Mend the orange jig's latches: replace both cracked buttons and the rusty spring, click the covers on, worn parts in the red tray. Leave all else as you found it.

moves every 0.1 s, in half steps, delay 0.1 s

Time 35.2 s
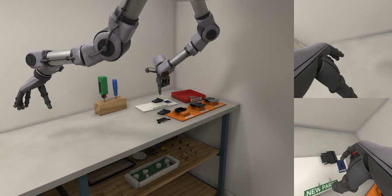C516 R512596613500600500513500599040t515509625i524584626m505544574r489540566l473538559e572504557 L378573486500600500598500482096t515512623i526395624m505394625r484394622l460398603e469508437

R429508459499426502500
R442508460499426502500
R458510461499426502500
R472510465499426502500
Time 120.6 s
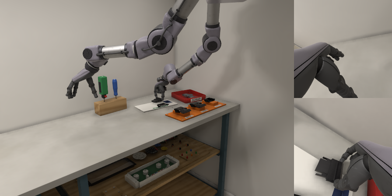C516 R514612638499600500451500587029t514515624i523575626m505543570r489540562l473538556e583520579 L419573522500600500598500481096t515512623i526395624m505394625r484394622l460398603e510508471

Rm500500497r500501497l500501498
hold
Rm500500497r500501498l500501498
hold
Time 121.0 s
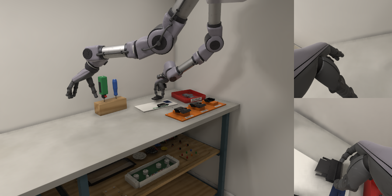C516 R514609638499600500451500587029t514514625i523574626m505543567r488541559l473538554e585520579 L419573522500600500598500481096t515512623i526395624m505394625r484394622l460398603e510508471

R504488498500502500500m500501498r500501498l500501498
R512470496500504500500
R536464488500512500500
R571474475500526500500t503516498m500501499r500501499l500501499
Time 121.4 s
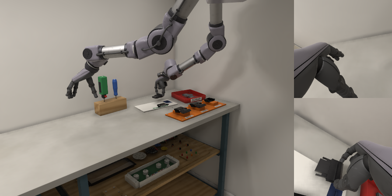C516 R516605638499600500454500589030t514514625i523574626m505544564r488542556l472540551e589519580 L419573522500600500598500481096t515512623i526395624m505394625r484394622l460398603e510508471

R598488463500540500500
R610496459501552503500
R614500457501560503500
R614502457500566500500
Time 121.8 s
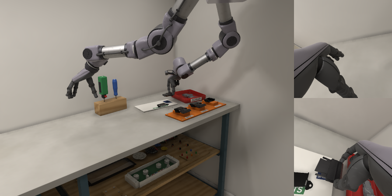C516 R537602630498600501484499599030t515514625i523574626m505545563r488543555l472541551e605515576 L419573522500600500598500481096t515512623i526395624m505394625r484394622l460398603e510508471

R608502458502568501500
R605502459502570501500
R608502458500570500500
R607502460500570500500
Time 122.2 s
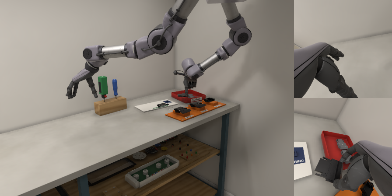C516 R560602621497600503535499594030t515514625i523574626m505545563r488543555l472541551e616512568 L419573522500600500598500481096t515512623i526395624m505394625r484394622l460398603e510508471

R610502459501568498500
R612502456501566498500
R609502456501558498500
R607502460501550498500
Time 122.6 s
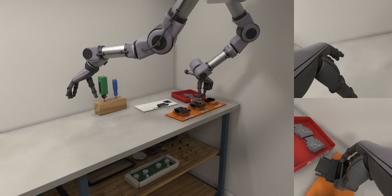C516 R584602612499600505575498566030t515514625i523574626m505545563r488543555l472541551e624508564 L419573522500600500598500481096t515512623i526395624m505394625r484394622l460398603e510508471

R588506467500538500500
R563512476500522500500
R535514487500512500500
R513508494
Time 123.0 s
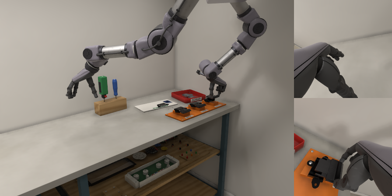C516 R601604606500600506589497546030t515514625i523574626m505545563r488543555l472541551e631502562 L419573522500600500598500481096t515512623i526395624m505394625r484394622l460398603e510508471

hold
hold
hold
R498508499504498493500
R495516497509496487500
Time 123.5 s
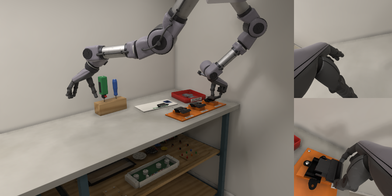C516 R602605605500600506589497545030t515514625i523574626m505545563r488543555l472541551e631502562 L419573522500600500598500481096t515512623i526395624m505394625r484394622l460398603e510508471

R494516494
R498510499502498497500
R502504501
R498502496
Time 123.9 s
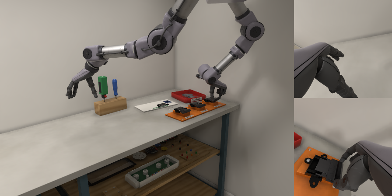C516 R602607605506599510588490546030t515514625i523574626m505545563r488543555l472541551e627506559 L419573522500600500598500481096t515512623i526395624m505394625r484394622l460398603e510508471

R498502496499500502500
R498502499498500503500
R501502503494500506500
R502502504490500508500
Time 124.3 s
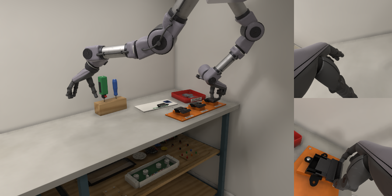C516 R601608604505599509588491546030t515515625i523574626m505545563r488543555l472541551e627506558 L419573522500600500598500481096t515512623i526395624m505394625r484394622l460398603e510508471

R502504504488500507500
R502504504490500505500
R501504506492500502500
R500504504492500497500
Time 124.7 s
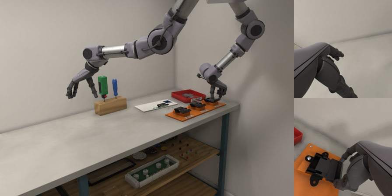C516 R602609605500600501588499547030t515515625i523574626m505545563r488543555l472541551e629504562 L419573522500600500598500481096t515512623i526395624m505394625r484394622l460398603e510508471

R497504505494500494500
R495504504496500495500
R496504502
R499502502
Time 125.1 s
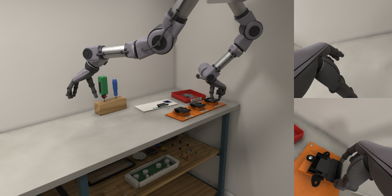C516 R601609606503600497588499547030t515515625i523574626m505545563r488543555l472541551e627505564 L419573522500600500598500481096t515512623i526395624m505394625r484394622l460398603e510508471

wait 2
Rt502514498i499487497
Rt502506501i500498501m500500501r500500501
Rt501493502i501514502m500499505r500499503l500499502
Rt501481500i503527500m500499508r500499505l500499504
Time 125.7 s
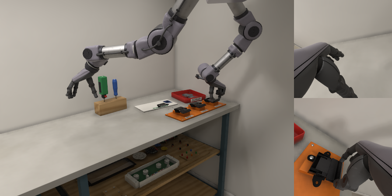C516 R601610606503600497588499547031t515514625i523576627m505545563r488543556l472541551e627505564 L419573522500600500598500481096t515512623i526395624m505394625r484394622l460398603e510508471

Rt500479499m500500507r500497508l501497507
R499500502t500480497i502516497m500500506r500498507l501498506
R499500502i501507498m500500504r500499506l500499505
Rt500494498r500500503
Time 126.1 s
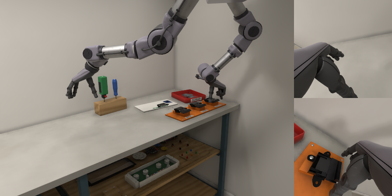C516 R601610606503600497588499547066t515492624i525601626m505544572r489540564l473538558e627505565 L419573522500600500598500481096t515512623i526395624m505394625r484394622l460398603e510508471

Ri500502499l500500501
hold
R487498499t500507501i500497501
R467492495t500511502i500494501
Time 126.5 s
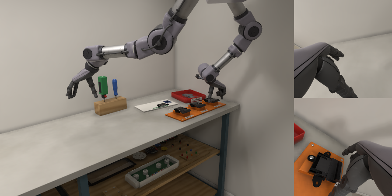C516 R601610606503600497588498547071t515488623i526604625m505544574r489540566l473538559e627505565 L419573522500600500598500481096t515512623i526395624m505394625r484394622l460398603e510508471

R439492491498500499500t500513501i499490501
R416496491t500512497i499489500
R398498489498500499500t500511492i499490497
R394500486498500499500t500510488i499490492
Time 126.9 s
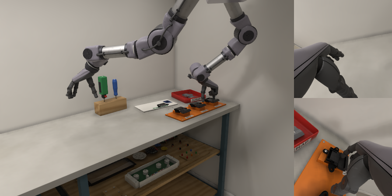C516 R586608605504600496588498547049t515504623i525593626m505544574r489540566l473538559e620510563 L419573522500600500598500481096t515512623i526395624m505394625r484394622l460398603e510508471

R396502487497500498500t500510487i499490489
R394500486t500510491i500490487
R393500488498500499500t500511495i499490491
R394500486497498498500t500511498i499490495
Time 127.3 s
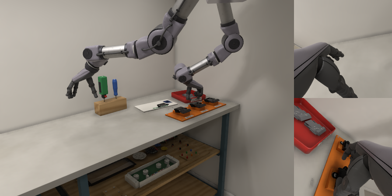C516 R563608601505600494588498547029t516517609i524578612m505544574r489540566l473538559e603519560 L419573522500600500598500481096t515512623i526395624m505394625r484394622l460398603e510508471

R393500488t500510500i499490499
R395500489498500499500t500510500i499490500
R399508487i499490500
R403520487498500499500i500495500
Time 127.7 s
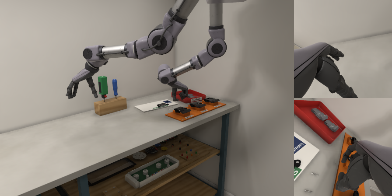C516 R540608599506600493588498547011t516529609i523566610m505544574r489540566l473538559e583525557 L419573522500600500598500481096t515512623i526395624m505394625r484394622l460398603e510508471

R427534491t500503500i500495500
R460544496t500499500i500499500
R489538498t500496499i500495498m500500499r500500499
Rt500497500i500498500m500500501r500499500
